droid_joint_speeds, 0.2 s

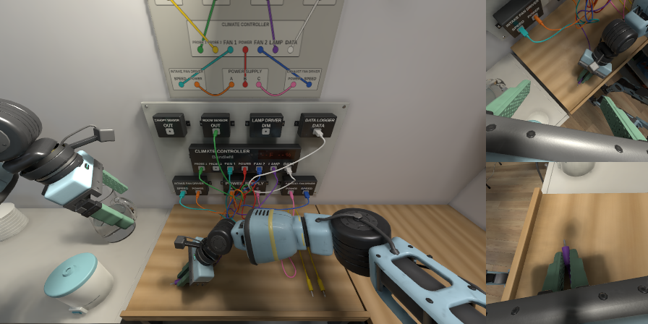R joints 94 2 -104 79 101 -38 -42, 391 183 16, -20 63 -75, 95 30 0, 11. L joints 85 59 -34 123 94 -103 3, 429 269 301, 21 -30 -93, -81 -58 0, 110. Torso joints 445. Base. Head 0 34. Camera 180 0 578, 83 0 -55, 0 -100 0

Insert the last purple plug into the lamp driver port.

[0.10, 0.04, 0.03, 0.14, -0.03, -0.03, 0.14, 1.00, 0.00, 0.00, 0.00, 0.00, 0.00, 0.00, 0.00, 0.00, 0.000, 0.000, 0.000, 0.00, 0.00, 0.00]
